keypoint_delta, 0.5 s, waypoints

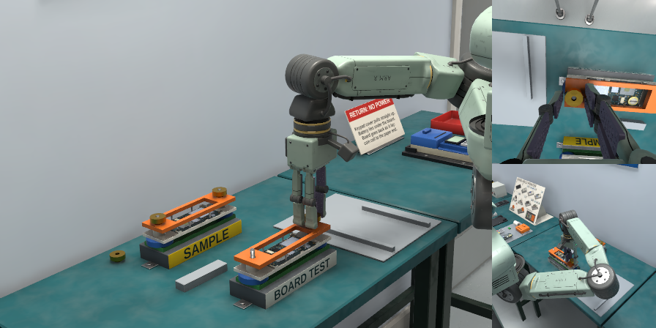R 98 515 1204, 0 100 0, -60 0 -80, 37. Base. Camera 616, -1 33 94, 100 4 0

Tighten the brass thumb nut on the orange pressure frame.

R500500501466501490536501507 B500500500
